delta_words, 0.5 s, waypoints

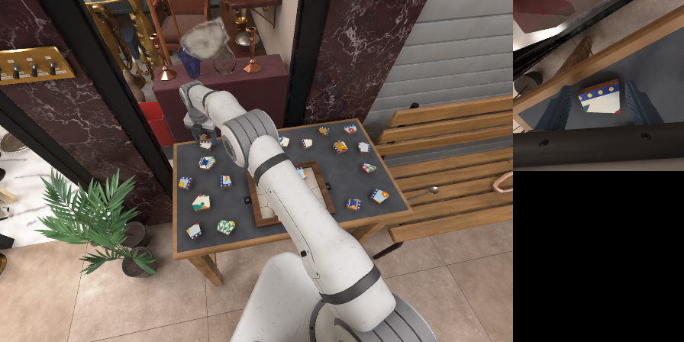R -200 713 616, 0 100 1, 97 0 -23, 61. Base. Head 26 57. Camera 739, 0 84 55, 100 0 0

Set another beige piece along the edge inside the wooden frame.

R down 4 close 18 B500500500 E499500
